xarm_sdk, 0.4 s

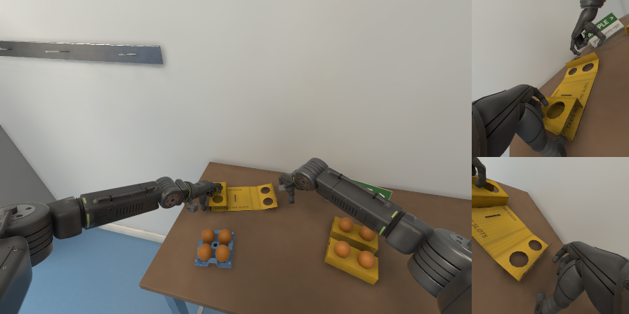R 659 -115 45, 0 1 -100, 96 27 0, 38, tips 13 5 96, 12 75 97, 5 37 63, -8 33 55, -18 33 51. L 626 136 26, 17 -30 -94, -83 47 -30, 39, tips 13 -4 96, 12 -74 97, 5 -37 62, -8 -34 55, -18 -33 50. Base. Camera 136 9 571, 81 8 -58, 10 -100 0
right.set_servo_cartesian([658.5, -114.8, 45.5, 179.7, -0.2, 106.0])
right.set_gripper_position(405)
right.move_thumb(12.9, 4.5, 95.9)
right.move_index(12.4, 74.6, 96.6)
right.move_middle(5.1, 36.5, 62.9)
right.move_ring(-8.4, 33.3, 55.4)
right.move_little(-18.2, 32.8, 50.6)
left.set_servo_cartesian([626.1, 136.0, 25.6, -162.2, -9.5, -122.4])
left.set_gripper_position(407)
left.move_thumb(13.0, -4.3, 95.8)
left.move_index(12.4, -74.3, 96.7)
left.move_middle(5.3, -36.6, 62.4)
left.move_ring(-8.3, -34.1, 55.3)
left.move_little(-17.9, -32.9, 49.9)
base.move(0.0, 0.0, 0.0)

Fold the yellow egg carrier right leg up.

right.set_servo_cartesian([659.1, -105.2, 15.6, 179.6, 0.2, 106.6])
right.set_gripper_position(407)
right.move_thumb(12.4, 4.4, 96.0)
right.move_index(13.2, 74.4, 96.7)
right.move_middle(5.3, 36.5, 63.2)
right.move_ring(-8.5, 33.2, 55.4)
right.move_little(-17.6, 32.9, 50.9)
left.set_servo_cartesian([624.2, 134.9, 10.9, -164.6, -9.9, -121.9])
left.set_gripper_position(365)
left.move_thumb(14.1, -4.4, 95.8)
left.move_index(12.8, -66.6, 99.2)
left.move_middle(5.3, -36.6, 62.5)
left.move_ring(-8.4, -33.3, 55.4)
left.move_little(-17.7, -32.9, 49.9)
